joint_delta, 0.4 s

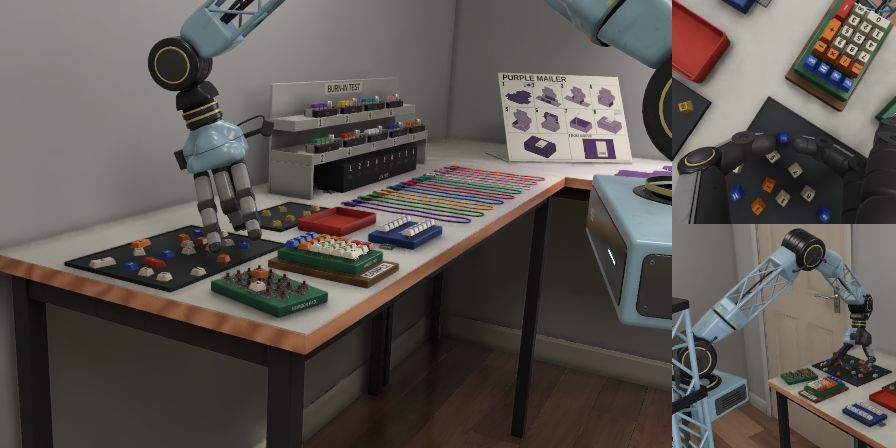R joints 30 51 23 87 -30 70 -99, 691 -228 39, -37 -10 -93, -24 97 -1, 18, tips 0 -22 158, 30 122 159, 0 20 160, -30 125 157. Torso joints 454. Camera 286 900 340, 21 -95 -24, -97 -23 4

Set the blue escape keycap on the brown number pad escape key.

R494506498512472480476499t500500500i500503497m500500500r500500500
